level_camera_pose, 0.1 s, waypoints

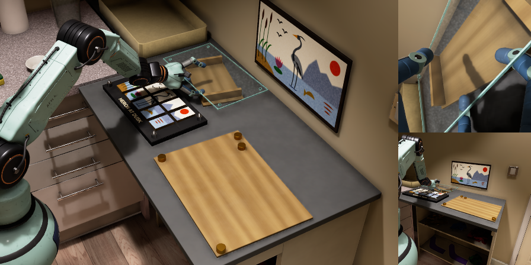R -8 1124 1639, 76 44 48, -37 90 -24, 88, tips 0 -52 146, 45 26 147, -45 26 146. Base. Camera 1171, 0 64 77, 100 0 0
R498781660576544548463590476088t500500500i500500500m500500500 B500500500

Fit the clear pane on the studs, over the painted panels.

R498780660577540549466592478088t500500501
